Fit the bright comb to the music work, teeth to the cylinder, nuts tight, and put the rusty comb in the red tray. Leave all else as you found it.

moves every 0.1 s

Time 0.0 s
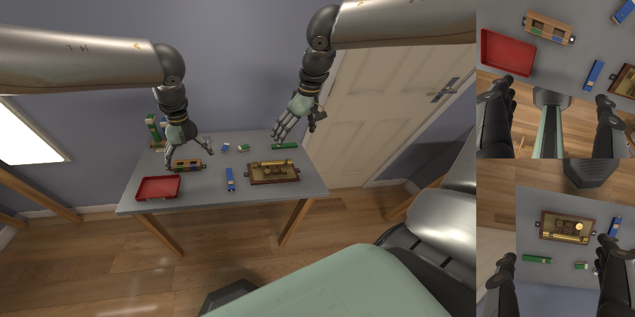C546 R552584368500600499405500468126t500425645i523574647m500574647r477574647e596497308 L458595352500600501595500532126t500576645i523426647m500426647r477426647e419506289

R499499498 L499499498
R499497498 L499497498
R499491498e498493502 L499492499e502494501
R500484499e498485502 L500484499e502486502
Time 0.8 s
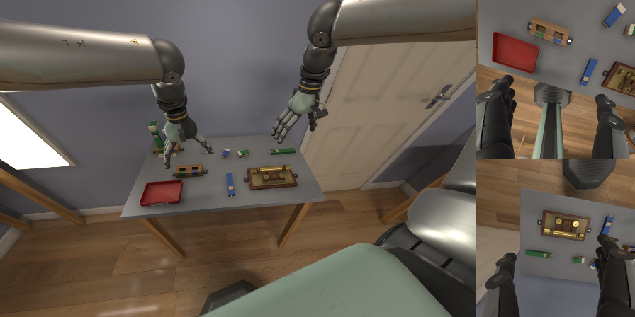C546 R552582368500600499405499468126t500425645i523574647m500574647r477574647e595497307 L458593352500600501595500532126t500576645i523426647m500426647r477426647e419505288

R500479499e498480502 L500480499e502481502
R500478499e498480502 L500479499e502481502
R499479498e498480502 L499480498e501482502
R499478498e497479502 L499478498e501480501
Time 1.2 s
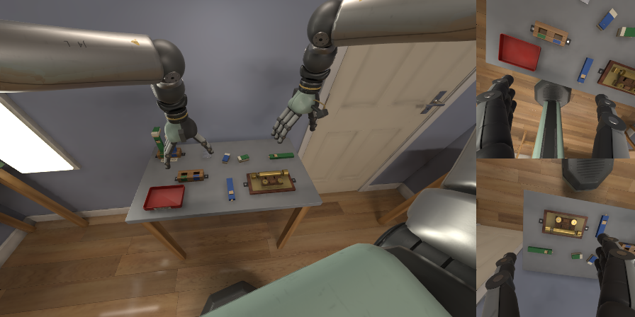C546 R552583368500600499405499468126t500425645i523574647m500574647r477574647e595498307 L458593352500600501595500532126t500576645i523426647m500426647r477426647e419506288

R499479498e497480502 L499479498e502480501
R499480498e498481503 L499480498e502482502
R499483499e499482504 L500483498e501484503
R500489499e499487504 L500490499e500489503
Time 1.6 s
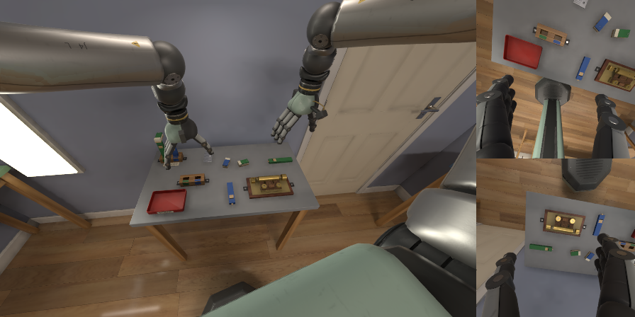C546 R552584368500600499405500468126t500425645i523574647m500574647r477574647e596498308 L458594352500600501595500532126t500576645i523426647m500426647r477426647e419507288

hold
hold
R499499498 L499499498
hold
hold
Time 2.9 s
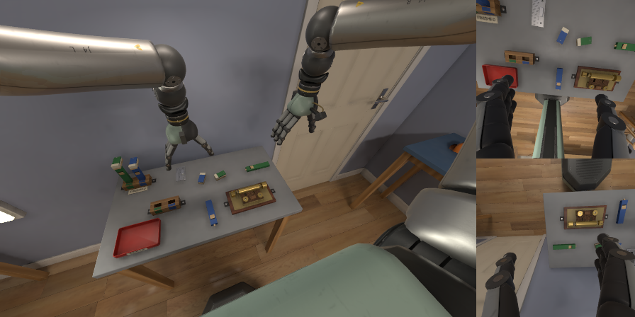C546 R552585368500600499405500468126t500425645i523574647m500574647r477574647e596498308 L458595352500600500595500532126t500576645i523426647m500426647r477426647e420506288

B541493437
B535494446
B528495456
B518497471
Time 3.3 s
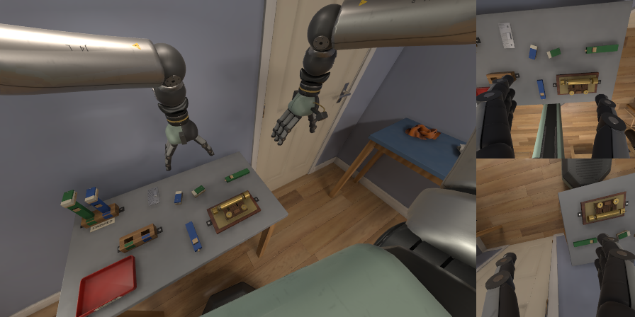C546 R552585367500600499405499468126t500425645i523574647m500574647r477574647e596497306 L458595352500600500595500532126t500576645i523426647m500426647r477426647e419506287

B508499487
hold
hold
hold
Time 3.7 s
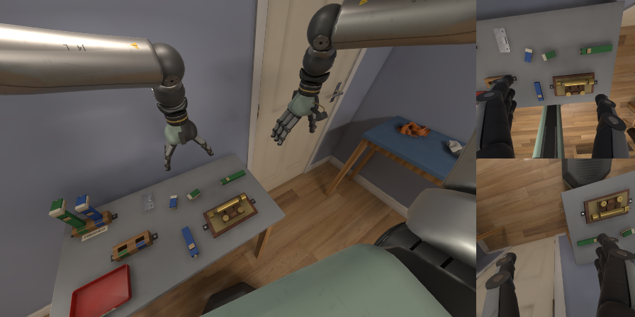C546 R552584367500600499405500468126t500425645i523574647m500574647r477574647e596497307 L458595352500600501595500532126t500576645i523426647m500426647r477426647e419506288

hold
hold
hold
hold
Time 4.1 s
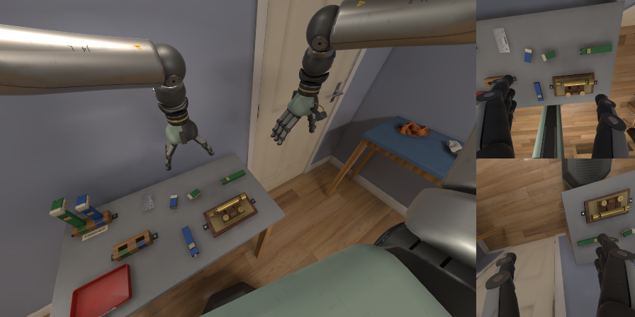C546 R552585368500600499405499468126t500425645i523574647m500574647r477574647e596498307 L458595352500600500595500532126t500576645i523426647m500426647r477426647e419506288

hold
hold
hold
Li500496498r500496498
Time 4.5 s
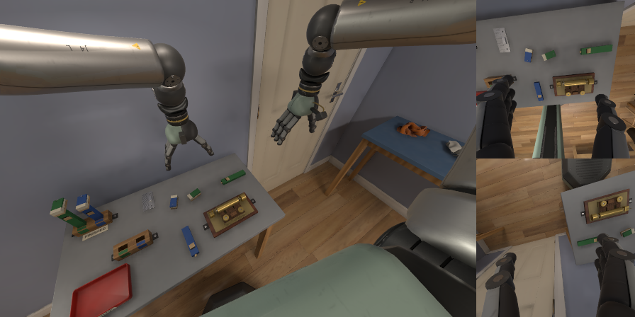C546 R552584368500600499405500468126t500425645i523574647m500574647r477574647e596498308 L458595352500600501595500532126t500576645i523426647m500426647r477426647e419506289

Li500487494r500487494
Li500482490r500482490
Li500476485r500476485
hold
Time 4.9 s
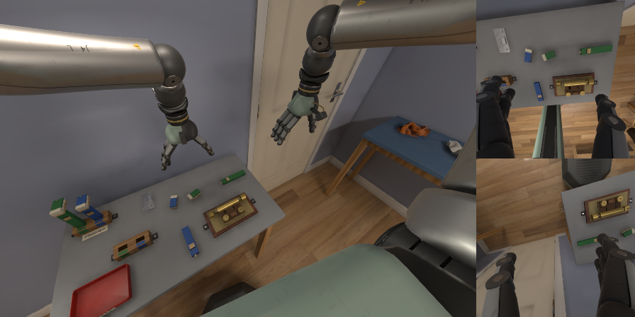C546 R552584368500600499405500468126t500425645i523574647m500574647r477574647e596497308 L458595352500600500595500532126t500576645i523409638m500426647r477409638e419506288

Li500488491r500488491
hold
hold
L503505496t500498500m500501500
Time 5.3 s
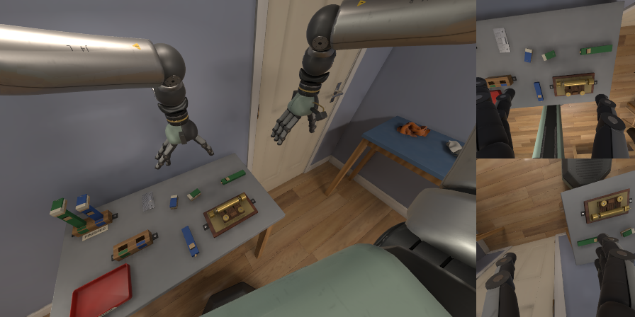C546 R552584368500600499405500468126t500425645i523574647m500574647r477574647e596498308 L458595352500600501595500532126t500576645i523398629m500426647r477398629e419506288

L507512492500501500500t500495500m500505500
L512521486500502500500t500492500m500508500
L517529481500502500500t500490500m500510500
L521534479500503500500t500489500m500511500
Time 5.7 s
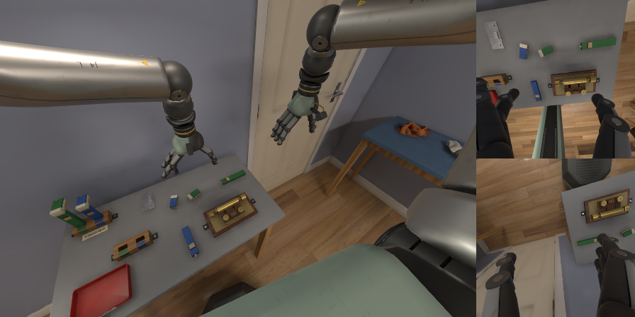C546 R552584368500600499405500468126t500425645i523574647m500574647r477574647e596497308 L463604347500600500595500530116t500568645i523397629m500434647r477397629e418510290

L524538477500503500500t500491500m500511500
L525540476500503499500t500493500m500511500
L524539476500503499500t500494500m500511500
L524538477501503500500t500494500m500511500
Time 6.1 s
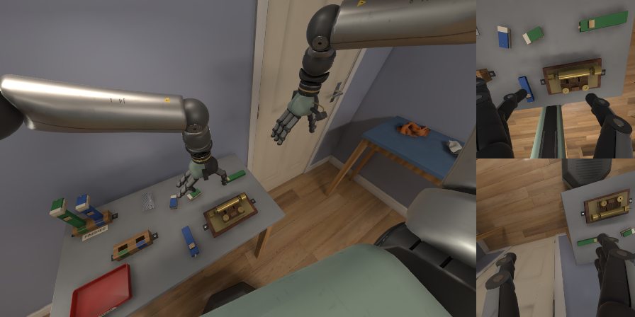C546 R552584368500600499405500468126t500425645i523574647m500574647r477574647e596497308 L474622337500600500597500526094t500559646i523397629m500447647r477397629e420519295

L523539477500503500500t500493499m500511500
L522537477500503500500t500493499m500511500
L519532480t500492499m500512500
L514523486500501499500t500492500m500512500
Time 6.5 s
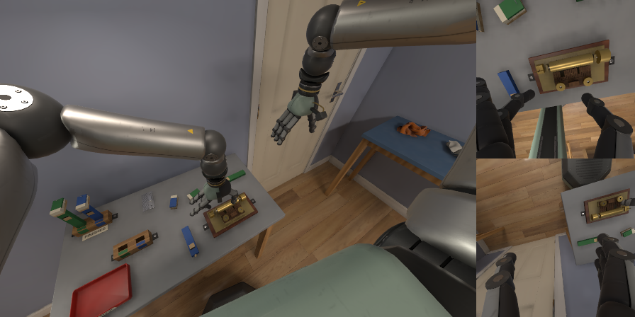C546 R552584368500600499405500468126t500425645i523574647m500574647r477574647e596497308 L483638328499600500598501522073t500551645i523397629m500460647r477397629e426529300

L509514491500501499500t500491500m500512500
L504506495t500491500m500512500
L500501497t500491500m500506500
Lt500491500m500506500
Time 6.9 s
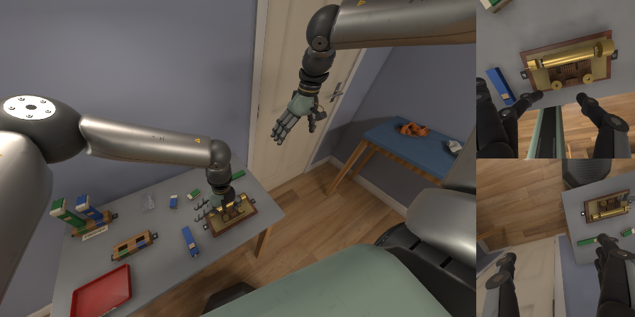C546 R552584368500600499405500468126t500425645i523574647m500574647r477574647e596497308 L486642326500600500598500521053t500543645i523397629m500472647r477397629e427532301

Lt500490500m500504500
Lt500488500
Lt500488500
Lt500496499i500501500m500507498r500501500
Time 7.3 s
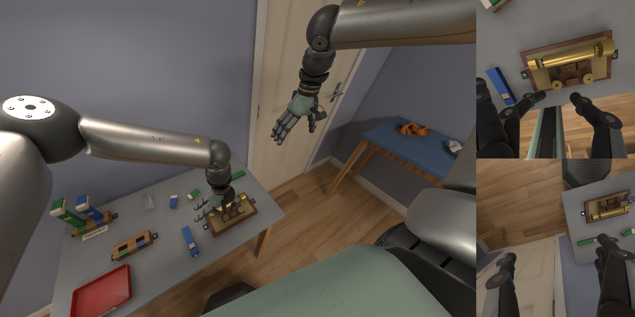C546 R552584368500600499405500468126t500425645i523574647m500574647r477574647e596497308 L486642326500600500598500521036t500531645i523397629m500477647r477397629e427532301

Lt500486496i500503502m500524491r500503502
Lt500498500i500500499m500499500r500500499
Lt500497500i500499499m500499501r500499499
Lm500487504
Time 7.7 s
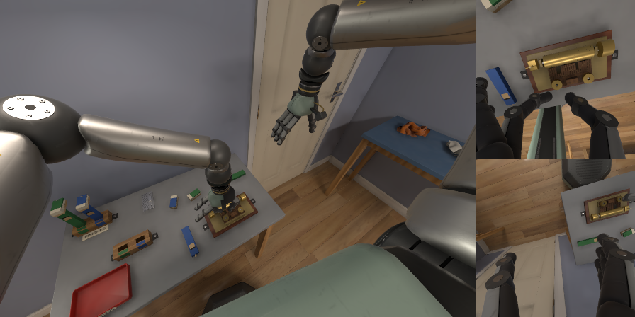C546 R552584368500600499405500468126t500425645i523574647m500574647r477574647e596497308 L486642326500600500598500521022t500525644i523399630m500484645r477399630e427532301

Lt500500501
Li500499500r500499500
L499499498
hold
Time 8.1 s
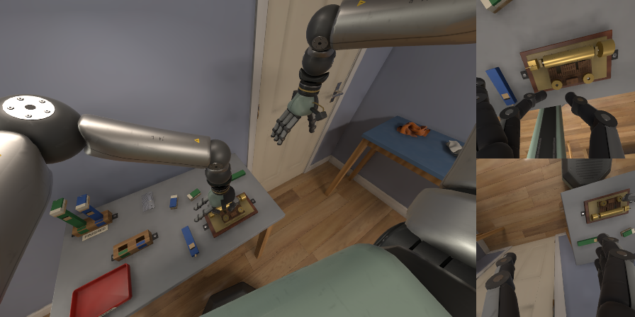C546 R552584368500600499405500468126t500425645i523574647m500574647r477574647e596497308 L486642326500600500598500521029t500525645i523397628m500478646r477397628e427532301

hold
L500499498
hold
L500501498500493500500
L500505497500481500500
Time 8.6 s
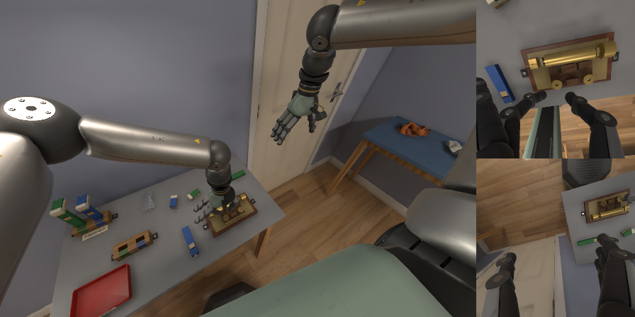C546 R552584368500600499405500468126t500425645i523574647m500574647r477574647e596497308 L486643326500600500596500529029t500525645i523397629m500478646r477397629e427532301

L500507497500473500500
L501508498501470500500
L501508497500469501500
L501508497500469500500e501513502
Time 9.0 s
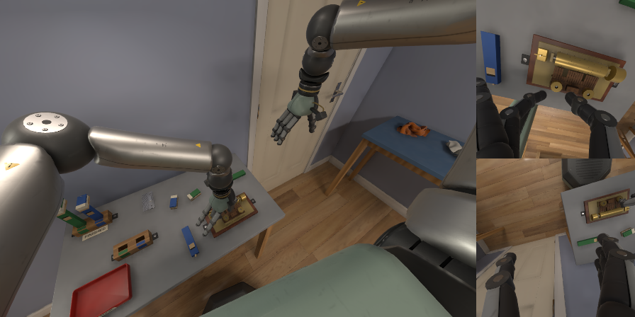C546 R552584368500600499405500468126t500425645i523574647m500574647r477574647e596497308 L487647325500600500573500569029t500525645i523397629m500478646r477397629e426539302

L502508496501469500500
L501508496501469500500
L501508497500469500500
L500508497500469500500
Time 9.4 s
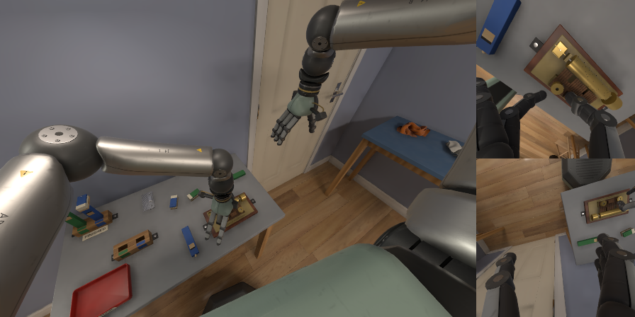C546 R552584368500600499405500468126t500425645i523574647m500574647r477574647e596498308 L487651324500600500533500594029t500525645i523397629m500478646r477397629e425545303

L501506497500477500500
L500502498500489500500
hold
hold
hold
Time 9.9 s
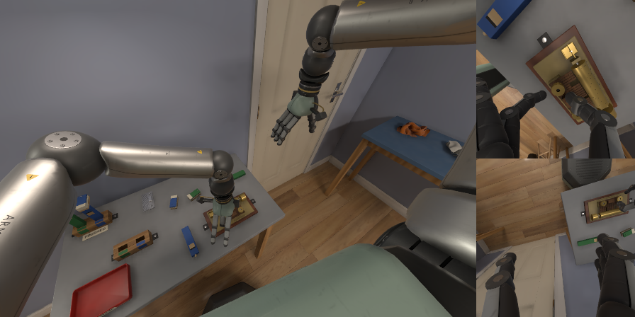C546 R552584368500600499405500468126t500425645i523574647m500574647r477574647e596498308 L487652324500600500518500598029t500525645i523397629m500478646r477397629e425548303

hold
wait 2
L499501499
L499503500
L499504500
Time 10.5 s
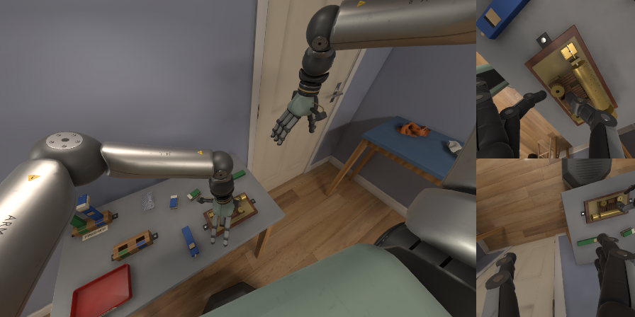C546 R552584368500600499405500468126t500425645i523574647m500574647r477574647e596498308 L487653324500600500518500598029t500525645i523397629m500478646r477397629e425549303

L498504500
L498504500
L499504500
L499504500
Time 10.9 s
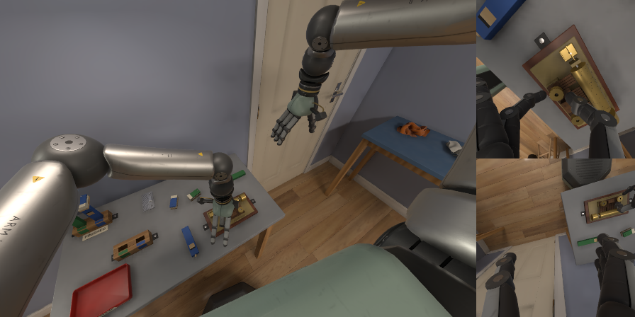C546 R552584368500600499405500468126t500425645i523574647m500574647r477574647e596498308 L487655325500600500518500598029t500525645i523397629m500478646r477397629e425550303

L499505499
L500505498
L500505498
L500504499
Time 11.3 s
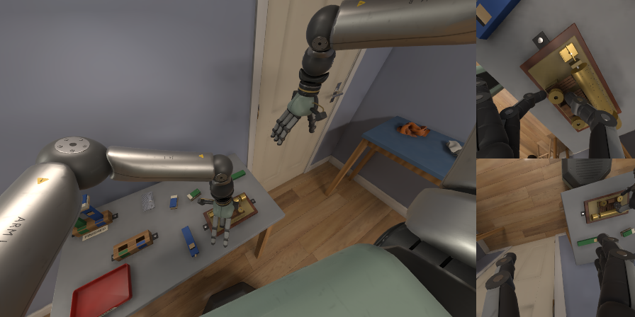C546 R552584368500600499405500468126t500425645i523574647m500574647r477574647e596498308 L487657325500600500518500598028t500524645i523397629m500478646r477397629e425552303

L499499498
hold
hold
L500499499
hold
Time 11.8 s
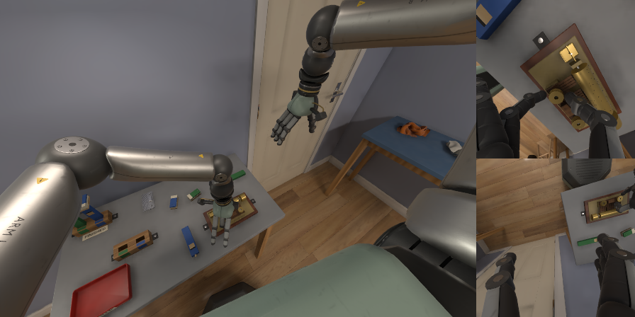C546 R552585368500600499405500468126t500425645i523574647m500574647r477574647e596498308 L487657325500600500518500598029t500524645i523397629m500478646r477397629e425551303

hold
L500499499500499500500t500497500m500503500
L500498499t500495500m500505500
L500498499500499500500t500495500
L499498499500499500500t500495500m500505500
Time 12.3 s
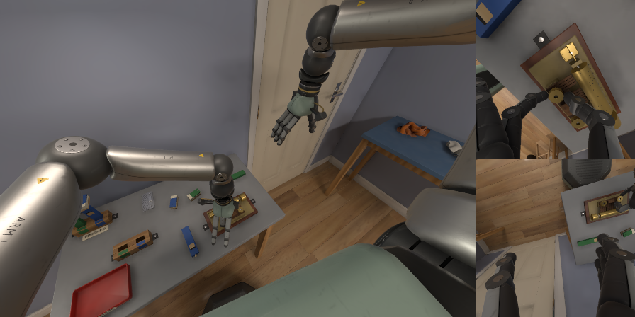C546 R552584368500600499405500468126t500425645i523574647m500574647r477574647e596498308 L487656325500600500517500599022t500521645i523397629m500481647r477397629e426551303

L499499499500499500500t500499500m500505500
L499499499500498500500t500487495i500502502m500520492r500502502
L499499498500494500500t500474487i500505504m500538478r500505504
L499499499501487500500t500464478i500508506m500549462r500508506
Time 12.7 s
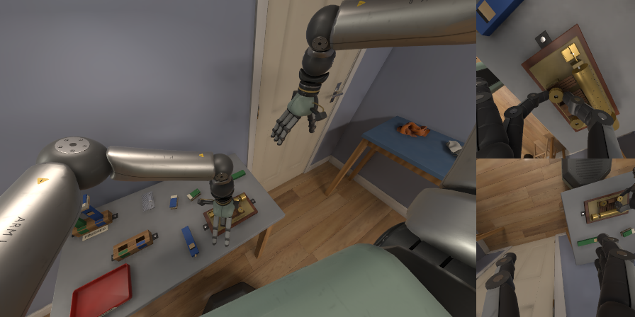C546 R552584368500600499405500468126t500425645i523574647m500574647r477574647e596498308 L487656325500600500512500599017t500520645i523399631m500484646r477399631e425552303

L499499499501473500500i500507505m500547464r500507505
L499499499500459500500t500464479i500506505m500548464r500506505
L499498499500453500500t500465480i500507504r500507504e500505500
L499498498500451500500i500507504r500507504e502499501
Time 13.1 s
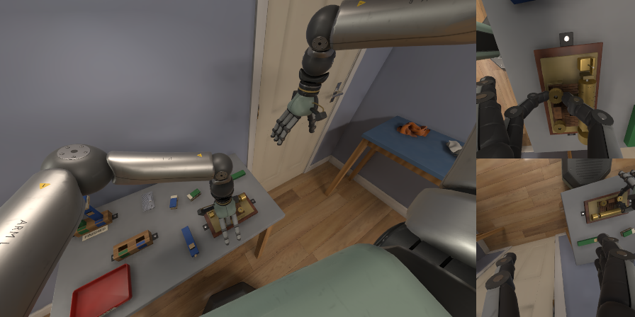C546 R552585368500600499405500468126t500425645i523574647m500574647r477574647e596498308 L487657325500600500459500591016t500518644i523407637m500484646r477407637e424555302

L499498498500451501500i500507504r500507504
L499498498500452500500i500507504r500507504e500501500
L499498498501453500500e500497500
L499498498501455501500i500507504r500507504e503497501
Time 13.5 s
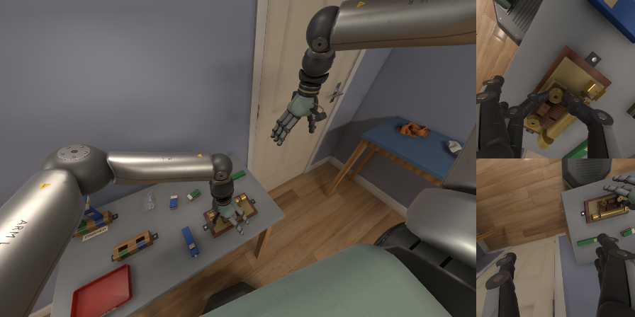C546 R552585368500600499405500468126t500425645i523574647m500574647r477574647e596498308 L487657325500600500408500540016t500518644i523416642m500484646r477416642e424556302

L499498498500472500500i500507503r500507503
hold
L499498498500499500500
hold
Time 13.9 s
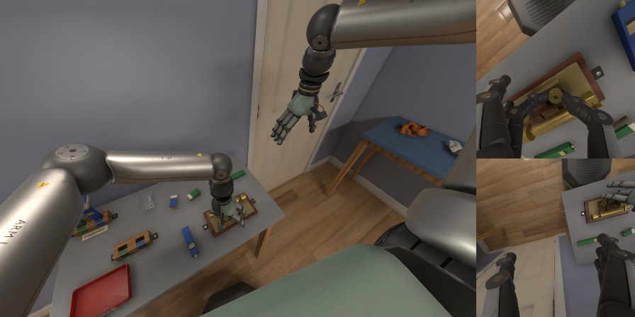C546 R552584368500600499405500468126t500425645i523574647m500574647r477574647e596497308 L487656325500600500401500516016t500518644i523423645m500484646r477423645e424555302

Lt500473486m500540475
L500498498t500490496m500515494
L500498498500502501500t500501500m500500501
Lm500499500
L500498498500504500500
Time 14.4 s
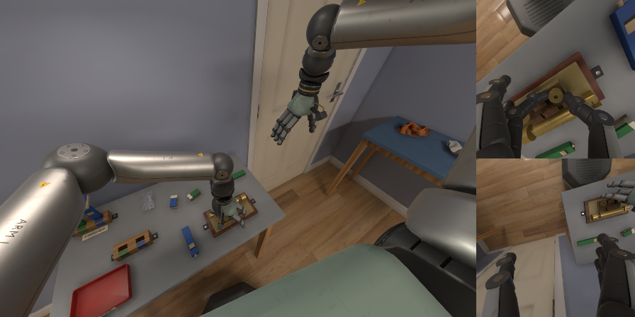C546 R552584368500600499405500468126t500425645i523574647m500574647r477574647e596497308 L487656325500600500402500518021t500521644i523423645m500482647r477423645e425555302

L500497498500510500500t500500499m500500499e502493500
L499496498500517500500t500501499i500498499m500499499r500498499
L500496499500532500500
L500498499500546499500t500501500m500499500
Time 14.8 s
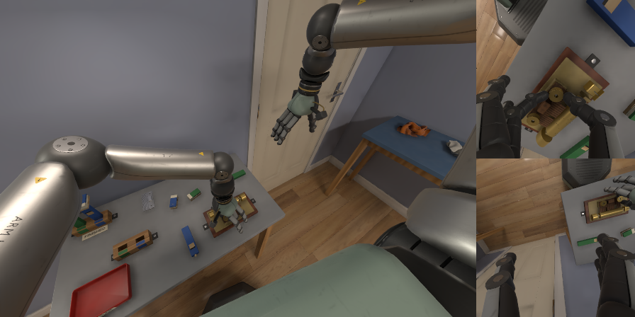C546 R552584368500600499405500468126t500425645i523574647m500574647r477574647e596497308 L487655325500600500411500545022t500521644i523422644m500481646r477422644e425551303

L499499498500551499500e505482501
L499498498500552500500
L499497499500552500500
L499498499500552500500i500495498m500499500r500495498
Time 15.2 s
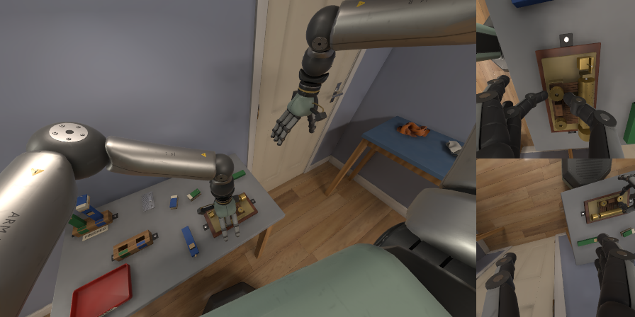C546 R552585368500600499405500468126t500425645i523574647m500574647r477574647e596498308 L487655325500600500469500595024t500522644i523421644m500480646r477421644e428544303

L499497499500553500500t500500501i500489494r500489494
L499497498500553499500i500483490r500483490e510481499
L499497499500552499500t500501501i500484490m500499500r500484490
L499497499500552500500i500487491r500487491
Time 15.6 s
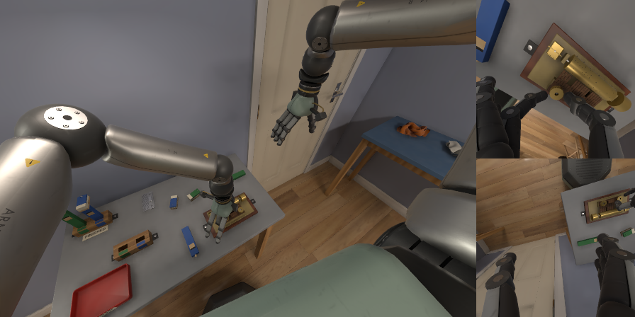C546 R552585368500600499405500468126t500425645i523574647m500574647r477574647e596498308 L487654325500600500555500584025t500522645i523404634m500479646r477404634e432536302

L499498499500552500500i500492494r500492494e504493499
L499499499500553499500e499501500
L499500499500552499500e499505501
L499501499500552500500i500499499r500499499e500504501
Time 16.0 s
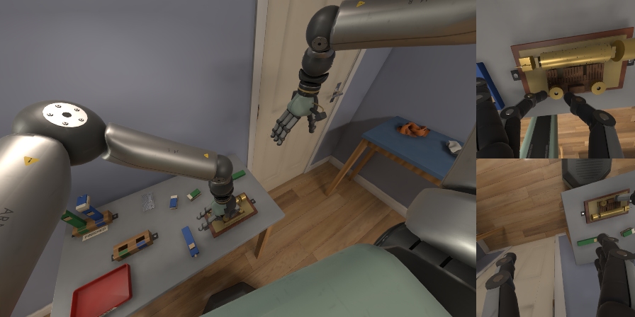C546 R552585368500600499405500468126t500425645i523574647m500574647r477574647e596498308 L487654325500600500598500520026t500523645i523398630m500479646r477398630e433535302

L499501499500553500500e501505501
L500501499500553500500e502500500
L500502499500552499500e500502500
L500501499500552500500
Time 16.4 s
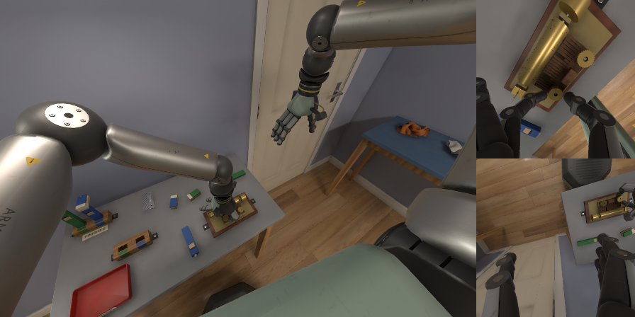C546 R552584368500600499405499468126t500425645i523574647m500574647r477574647e596497308 L487655325500600500588500452026t500523645i523398629m500479646r477398629e433535302

L500500500500552500500
L500499499500548500500
L500498498500530499500
L499499499500511499500
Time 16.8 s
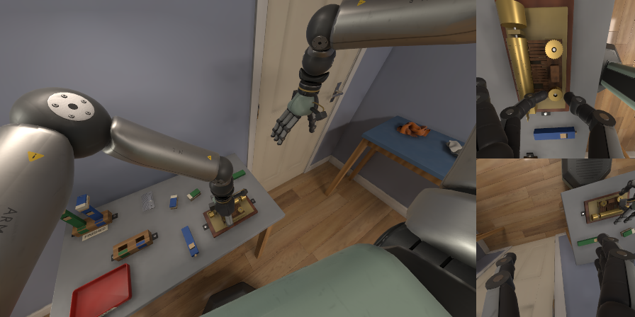C546 R552584368500600499405499468126t500425645i523574647m500574647r477574647e595497308 L487654325500600500539500408026t500523645i523397629m500479646r477397629e438530302

hold
L499499499
Lt500498500m500501500
Lt500495500m500504500
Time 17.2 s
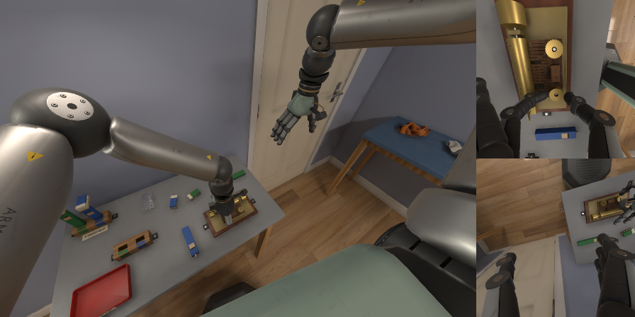C546 R552584368500600499405500468126t500425645i523574647m500574647r477574647e596497308 L487654325500600500539500408025t500522645i523397629m500479646r477397629e438530301

L500499498501499500500
L500499499501498500500t500495500m500504500
L499499499500498500500t500499500m500501500
L499500499t500495498i500502502m500507497r500502502
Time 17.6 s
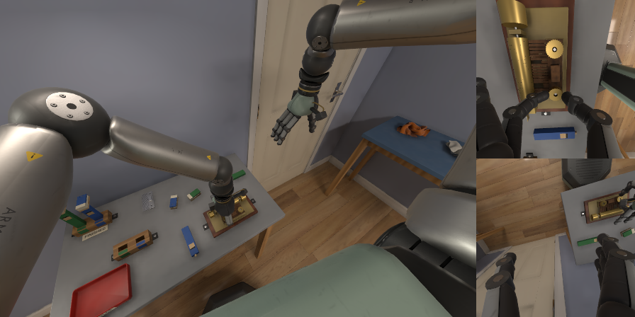C546 R552584368500600499405500468126t500425645i523574647m500574647r477574647e595497308 L487654325500600500541500409019t500519645i523397629m500482647r477397629e438530302

L499500499500498500500i500505504m500507497r500505504
L499500499500493500500t500494498m500508498
L499499499500485500500i500504503r500504503
L499500499500469500500i500505504m500506499r500505504
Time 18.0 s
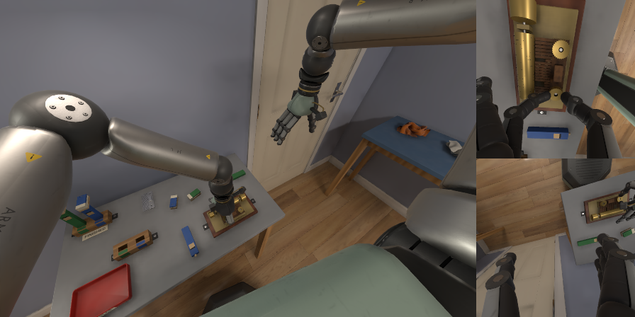C546 R552584368500600499405500468126t500425645i523574647m500574647r477574647e595497308 L487654325500600500556500417013t500517644i523403633m500485645r477403633e437531302

L499500499500454500500i500505504r500505504
L499501498500446500500t500495499m500506498
L499502498500445501500i500504502m500506498r500504502
L499502497500445501500t500495499i500503502m500508498r500503502
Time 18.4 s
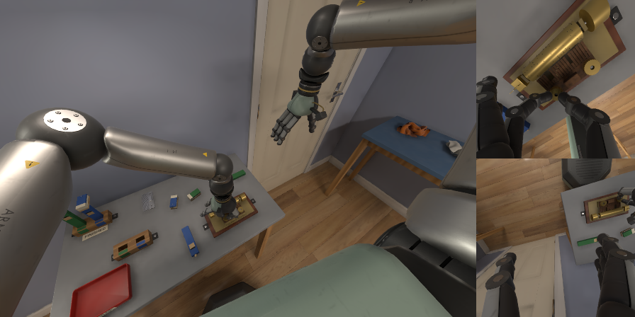C546 R552584368500600499405500468126t500425645i523574647m500574647r477574647e596497308 L487654325500600500596500472008t500513643i523408637m500487645r477408637e431538303

L499503497500445500500t500496499i500504502m500509497r500504502
L500503497500445500500t500496498i500505503m500510496r500505503
L500503497500445500500t500495498i500506504m500511496r500506504
L500503498500444500500t500494498i500506504m500512495r500506504
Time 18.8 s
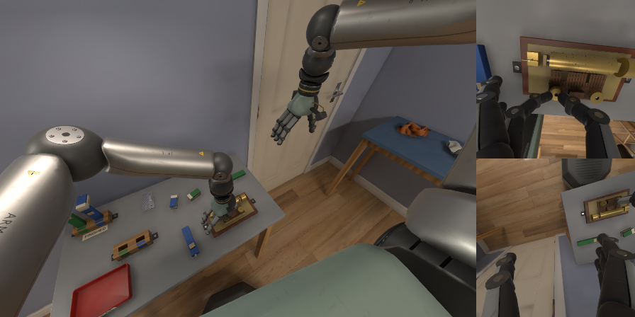C546 R552584368500600499405500468126t500425645i523574647m500574647r477574647e596497308 L487654325500600500586500551007t500512643i523413640m500488645r477413640e427546303

L501502498500444500500i500507504r500507504
L501502498500444500500
L501503498500446500500
L501503499500445500500t500495498i500503501m500511496r500503501e501508500
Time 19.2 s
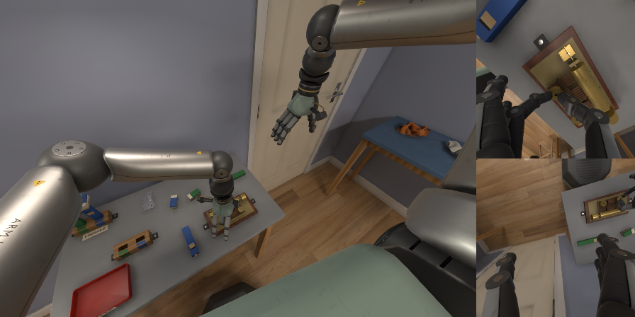C546 R552584368500600499405500468126t500425645i523574647m500574647r477574647e596497308 L487654325499600500510500599007t500512643i523419644m500487645r477419644e424553303

L501502499500444500500e500504499
L501502499500444500500t500496498i500503501m500510496r500503501e502500500
L501503500500444499500e502503501
L500502500500445500500e501502500
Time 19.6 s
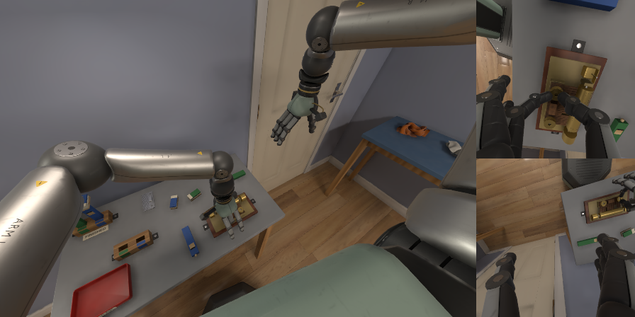C546 R552585368500600499405500468126t500425645i523574647m500574647r477574647e596498308 L487654325500600500434500575007t500512643i523422645m500487645r477422645e424554303

L500502500501445500500t500495498m500511496e499504499
L500502500501444500500t500493497m500514494e501500500
L499502500500445500500t500492497m500515494e499503499
L499502500500445500500e501501500
